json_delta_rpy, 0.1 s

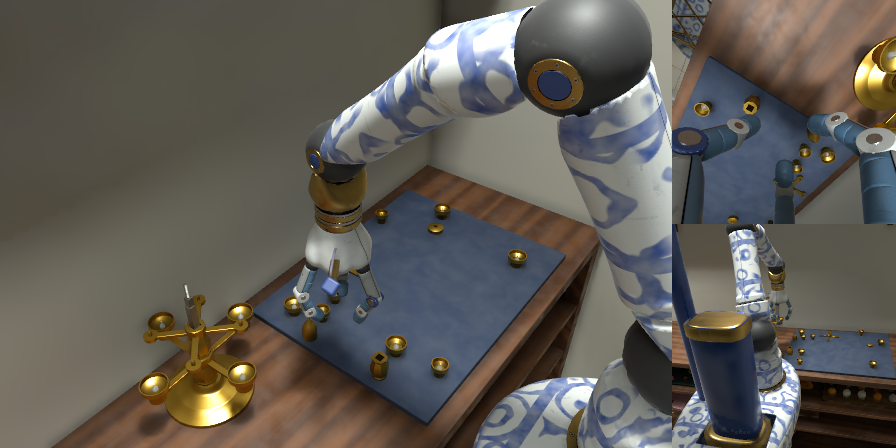R 469 43 185, 1 0 -100, 100 7 1, 49, tips 0 -32 147, 29 16 147, -28 17 147. Base. Camera 52 522 802, 53 -60 -60, -77 -64 -3

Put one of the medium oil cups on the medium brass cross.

{"arm": {"position": {"x": -4.8, "y": -26.5, "z": -3.3}, "grip": 0.35}}
